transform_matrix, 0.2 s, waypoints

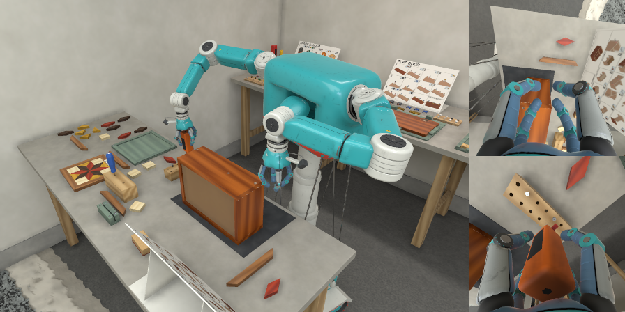R 373 -466 169, -5 4 -100, -98 -17 5, 60, tips 0 -36 123, 37 0 123, 0 37 123, -37 0 123. L 384 241 350, 1 0 -100, 46 89 0, 30, tips 0 22 123, 21 0 123, 0 -21 123, -21 0 123. Base. Camera 922 893 967, -44 -73 -52, -85 53 -2
right matrix: 0.167 -0.985 -0.053 0.373 -0.985 -0.169 0.042 -0.466 -0.050 0.046 -0.998 0.169; gripper: 0.060; thumb: 0.000 -0.036 0.123; index: 0.037 0.000 0.123; middle: 0.000 0.037 0.123; ring: -0.037 0.000 0.123
left matrix: -0.890 0.456 0.008 0.384 0.456 0.890 0.001 0.241 -0.007 0.005 -1.000 0.350; gripper: 0.030; thumb: 0.000 0.022 0.123; index: 0.021 0.000 0.123; middle: 0.000 -0.021 0.123; ring: -0.021 0.000 0.123
base: 0.000 0.000 0.000

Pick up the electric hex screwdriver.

right matrix: 0.165 -0.985 -0.049 0.372 -0.985 -0.167 0.041 -0.466 -0.048 0.042 -0.998 0.151; gripper: 0.055; thumb: 0.000 -0.035 0.123; index: 0.035 0.000 0.123; middle: 0.000 0.035 0.123; ring: -0.035 0.000 0.123
left matrix: -0.890 0.456 0.008 0.384 0.456 0.890 0.001 0.242 -0.007 0.005 -1.000 0.350; ring: -0.022 0.000 0.123
